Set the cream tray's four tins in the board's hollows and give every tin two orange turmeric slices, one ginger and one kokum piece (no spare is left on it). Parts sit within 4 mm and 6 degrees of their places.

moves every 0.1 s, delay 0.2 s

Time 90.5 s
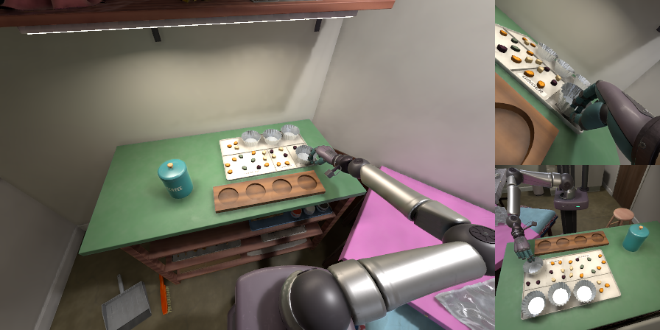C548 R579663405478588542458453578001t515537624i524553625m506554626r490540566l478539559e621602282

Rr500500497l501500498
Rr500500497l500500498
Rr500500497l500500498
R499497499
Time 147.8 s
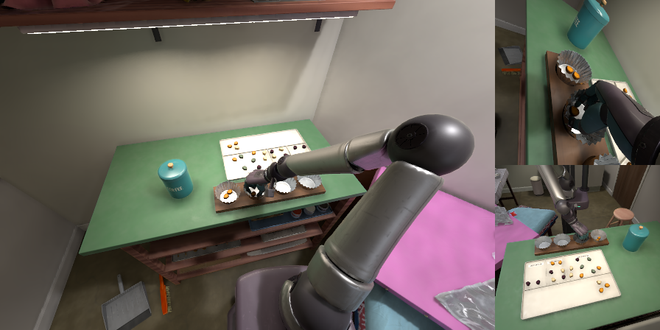C548 R508667359500600500409500541013t515527624i515566625m506544573r490541565l479539559e573551305

R498458505500503500500
R494457514500508500500
R487465530500516500500
R480477547500524500500
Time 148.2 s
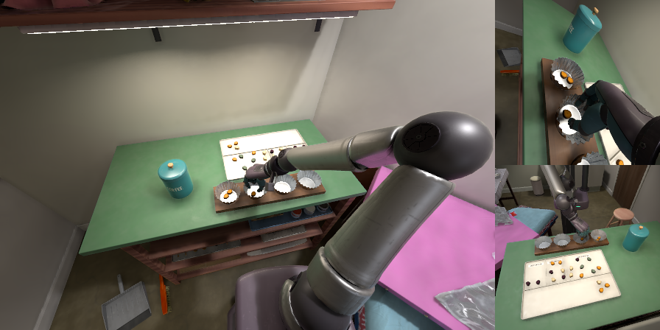C548 R507659360500600500409500542016t515525625i515569625m507543574r490541566l479539559e570546299

R475489560500531500500
R472496568500535500500e441502529
R470500573501537500500e434508533
R469502575501538500500e427514533
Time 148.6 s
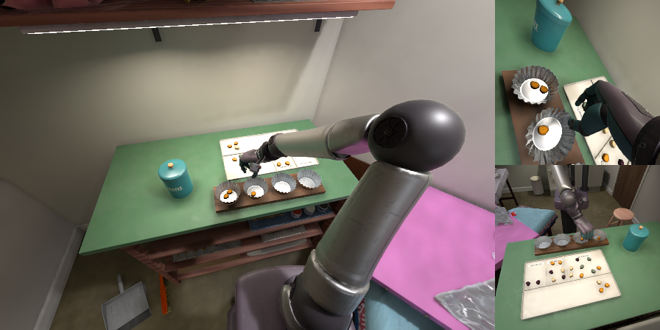C548 R501650375500600499424501565017t515524625i515569625m507543574r490541566l479539559e558542299

R469503575502539500500e419520530
R469503575502539500500
R469502576502539499500
R469502576502539499500
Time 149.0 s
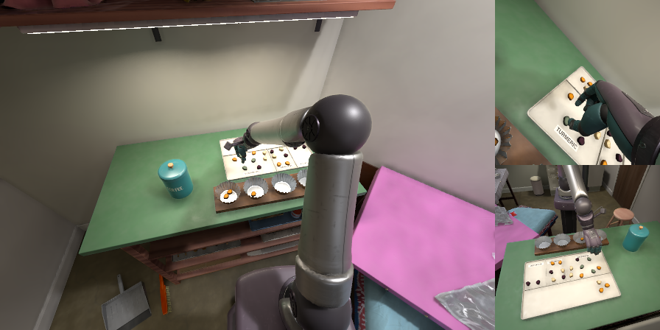C548 R491651399500600498458502591017t515524625i515569625m507543574r490541566l479539559e536545310

R469504574502537499500
R470508567502534499500
R476515551502527499500
R484520534502519499500
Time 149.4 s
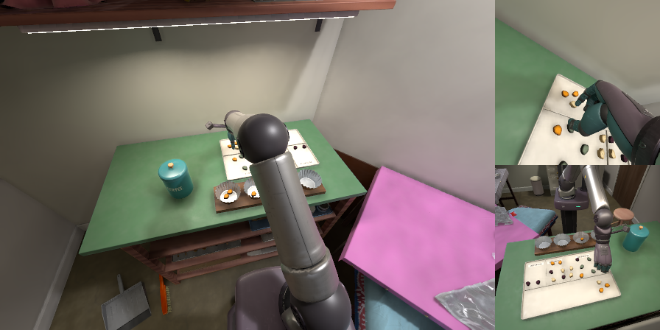C548 R482652424499600498499502600017t515524625i515569625m507543574r490541566l479539559e509559318

R492516518501511499500
hold
R500503502
R501501500
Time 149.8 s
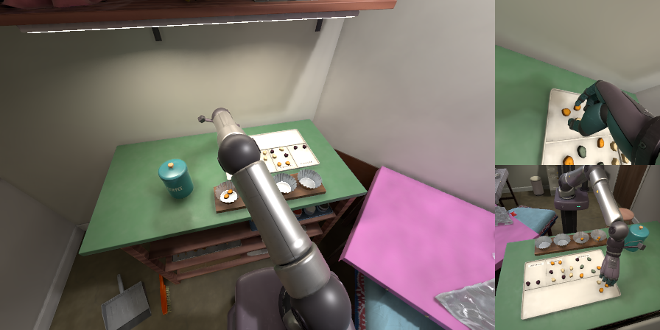C548 R476658435500600500520500598017t515524625i515569625m507543574r490541566l479539559e497577326

hold
hold
R502504500500497500500
R502512502500493500500
